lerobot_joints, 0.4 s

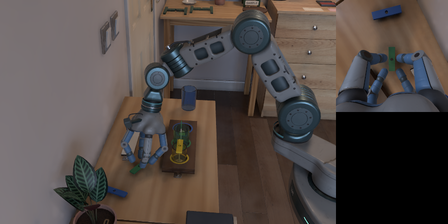R joints 55 -40 28 98 -22 44 87, 602 -149 32, 19 22 -96, 10 -97 -21, 39, tips 0 -29 157, 29 0 157, 0 29 157, -29 0 157. Torso joints 513. Base. Camera 571 705 714, -5 -85 -52, -100 5 0
{"j1.pos": 54.6, "j2.pos": -40.3, "j3.pos": 27.8, "j4.pos": 98.4, "j5.pos": -21.6, "j6.pos": 44.1, "j7.pos": 87.3, "grip.pos": 24, "thumb_x.pos": 0.0, "thumb_y.pos": -29.1, "thumb_z.pos": 157.1, "index_x.pos": 28.8, "index_y.pos": 0.0, "index_z.pos": 157.0, "middle_x.pos": 0.0, "middle_y.pos": 29.0, "middle_z.pos": 157.3, "ring_x.pos": -29.1, "ring_y.pos": 0.0, "ring_z.pos": 157.3, "t1.pos": 513.0, "forward.pos": 0.0, "left.pos": 0.0, "turn_left.pos": 0.0}

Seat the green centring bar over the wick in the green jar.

{"j1.pos": 54.7, "j2.pos": -40.5, "j3.pos": 28.6, "j4.pos": 99.2, "j5.pos": -21.0, "j6.pos": 42.6, "j7.pos": 86.7, "grip.pos": 24, "thumb_x.pos": 0.0, "thumb_y.pos": -29.1, "thumb_z.pos": 157.1, "index_x.pos": 28.9, "index_y.pos": 0.0, "index_z.pos": 156.9, "middle_x.pos": 0.0, "middle_y.pos": 29.1, "middle_z.pos": 157.2, "ring_x.pos": -29.7, "ring_y.pos": 0.0, "ring_z.pos": 157.3, "t1.pos": 513.0, "forward.pos": 0.0, "left.pos": 0.0, "turn_left.pos": 0.0}
